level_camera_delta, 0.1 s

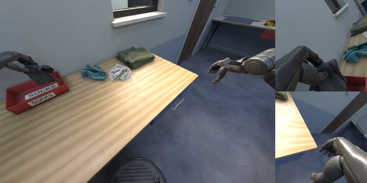R 440 341 421, 3 98 17, 13 -18 98, 63, tips 15 8 124, 21 86 125, 4 86 125, -12 86 122, -28 88 110. L -544 283 413, 13 85 50, -21 52 -83, 7, tips 19 -35 124, 20 -59 126, 4 -56 125, -13 -51 122, -27 -52 109. Base. Head -2 39. Camera 1264, 0 75 66, 100 -1 0

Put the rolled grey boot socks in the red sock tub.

R500500500500500500501i500500500m500500500r500500500l500500500 L484502514501518500493t499474489i500517494m500506496r500502500l500500500 B500500500 E501500
